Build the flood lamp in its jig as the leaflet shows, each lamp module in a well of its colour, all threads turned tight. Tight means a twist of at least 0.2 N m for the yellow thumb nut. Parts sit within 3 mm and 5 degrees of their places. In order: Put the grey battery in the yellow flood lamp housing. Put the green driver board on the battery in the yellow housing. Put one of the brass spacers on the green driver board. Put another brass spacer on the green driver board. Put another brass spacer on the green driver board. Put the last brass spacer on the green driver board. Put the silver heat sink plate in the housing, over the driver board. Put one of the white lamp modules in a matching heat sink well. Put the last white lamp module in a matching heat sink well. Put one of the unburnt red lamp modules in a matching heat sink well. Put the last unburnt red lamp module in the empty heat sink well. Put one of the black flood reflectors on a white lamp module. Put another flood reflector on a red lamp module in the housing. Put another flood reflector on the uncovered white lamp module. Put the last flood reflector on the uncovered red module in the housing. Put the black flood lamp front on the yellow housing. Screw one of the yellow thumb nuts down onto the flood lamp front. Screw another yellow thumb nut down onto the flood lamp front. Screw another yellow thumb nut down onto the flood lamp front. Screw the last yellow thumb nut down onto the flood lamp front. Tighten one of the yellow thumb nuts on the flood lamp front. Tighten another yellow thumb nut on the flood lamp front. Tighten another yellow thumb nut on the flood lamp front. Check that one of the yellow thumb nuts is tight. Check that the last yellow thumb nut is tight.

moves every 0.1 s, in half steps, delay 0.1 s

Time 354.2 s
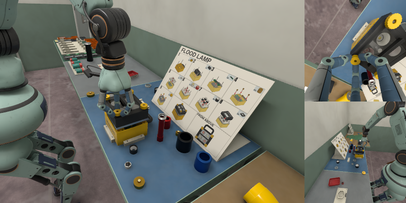C532 R479578359501600499582499557019t500482645i517508646m487509646e417463392

R500500500500608500500
R500500498500608500500
R500500498502608500500
R502500498502610500500
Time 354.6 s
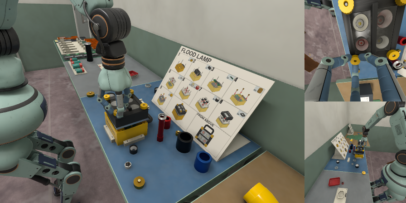C532 R479578359501600499598499479019t500482646i516508646m486508646e417463393

R502500498500610502500
R500500500500608502500
R500500500500610500500
R500500498500608500500
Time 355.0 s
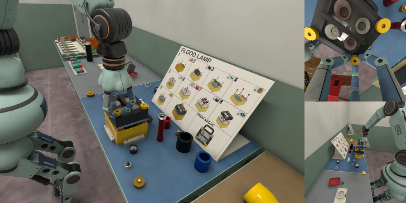C532 R478578359499600499550500414019t500482646i515508646m486508646e417464392

R500500500500610502500
R500500500500610502500
R500500500500608500500
R500500500500608500500
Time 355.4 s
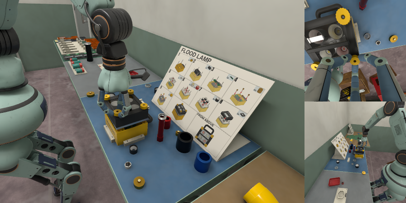C532 R478578359499600500471500404019t500482646i515508646m485508646e418464392

R500500500500610502500
R502500500500608502500
R502500500500610500500
R500500500500610500500
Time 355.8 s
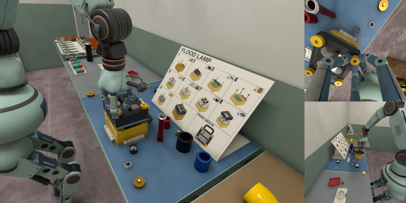C532 R478578359499600502410500456019t500482646i515509646m485508646e418464392

R500500500500610502500
R502502500500602502500
R502502500500564500500
R500500498500524500500
